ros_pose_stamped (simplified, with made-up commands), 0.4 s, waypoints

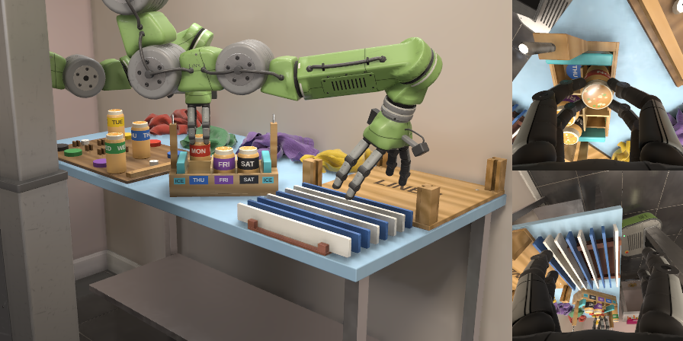R 290 -607 156, 11 33 -94, -95 31 0, 126, tips 18 -74 147, 18 74 147, -18 74 147, -18 -74 147. L 477 -21 133, 0 -1 -100, 80 60 -1, 30, tips 19 21 146, 18 -25 147, -18 -24 147, -18 24 147. Base. Camera -864 -1131 532, 79 55 -27, 57 -82 0
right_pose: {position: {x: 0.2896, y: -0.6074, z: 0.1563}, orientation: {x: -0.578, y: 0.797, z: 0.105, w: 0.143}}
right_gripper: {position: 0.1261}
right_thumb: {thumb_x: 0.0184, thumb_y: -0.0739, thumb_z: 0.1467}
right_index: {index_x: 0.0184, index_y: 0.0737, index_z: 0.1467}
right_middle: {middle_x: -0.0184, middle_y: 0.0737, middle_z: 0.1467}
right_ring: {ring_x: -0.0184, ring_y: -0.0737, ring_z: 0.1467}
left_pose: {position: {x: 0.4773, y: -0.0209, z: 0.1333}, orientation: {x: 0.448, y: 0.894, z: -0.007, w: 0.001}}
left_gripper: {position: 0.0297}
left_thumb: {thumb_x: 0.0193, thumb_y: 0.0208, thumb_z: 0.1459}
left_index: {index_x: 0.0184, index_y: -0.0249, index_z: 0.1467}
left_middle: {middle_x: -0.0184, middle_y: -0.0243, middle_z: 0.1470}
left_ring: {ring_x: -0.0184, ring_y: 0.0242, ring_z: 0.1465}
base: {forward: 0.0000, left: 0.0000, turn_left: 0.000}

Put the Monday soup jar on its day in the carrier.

right_pose: {position: {x: 0.2892, y: -0.6072, z: 0.1562}, orientation: {x: -0.578, y: 0.797, z: 0.105, w: 0.143}}
right_index: {index_x: 0.0184, index_y: 0.0736, index_z: 0.1467}
right_middle: {middle_x: -0.0184, middle_y: 0.0736, middle_z: 0.1467}
right_ring: {ring_x: -0.0184, ring_y: -0.0736, ring_z: 0.1467}
left_pose: {position: {x: 0.4766, y: -0.0206, z: 0.1131}, orientation: {x: 0.448, y: 0.894, z: -0.007, w: 0.002}}
left_gripper: {position: 0.0153}
left_thumb: {thumb_x: 0.0182, thumb_y: -0.0071, thumb_z: 0.1328}
left_index: {index_x: 0.0184, index_y: 0.0171, index_z: 0.1247}
left_middle: {middle_x: -0.0184, middle_y: 0.0167, middle_z: 0.1249}
left_ring: {ring_x: -0.0184, ring_y: -0.0158, ring_z: 0.1255}
base: {forward: -0.0003, left: 0.0007, turn_left: 0.000}
